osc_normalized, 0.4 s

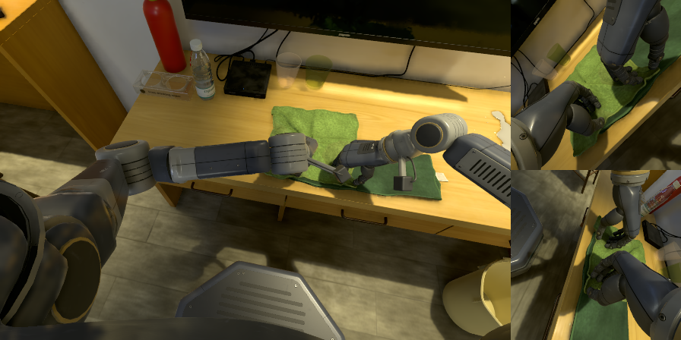R 449 -162 523, -3 -13 -99, 26 96 -13, 19, tips 15 30 124, 21 64 125, 4 64 125, -13 64 122, -28 66 109. L 461 -37 520, 0 0 -100, -97 26 0, 19, tips 15 -30 124, 21 -64 125, 4 -64 125, -12 -65 122, -27 -66 109. Camera 98 13 1104, 49 10 -87, 20 -98 0

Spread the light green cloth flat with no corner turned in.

[-0.003, -0.102, -0.003, 0.000, 0.000, 0.000, 0.61, 0.000, 0.000, 0.000, 0.000, 0.000, 0.000, 0.000, 0.000, 0.000, 0.000, 0.000, 0.000, 0.000, 0.000, 0.000, 0.000, -0.001, 0.000, 0.000, 0.000, 0.000, 0.59, 0.000, 0.000, 0.000, 0.000, 0.000, 0.000, 0.000, 0.001, 0.006, 0.000, 0.000, 0.000, 0.000, 0.000, 0.000]
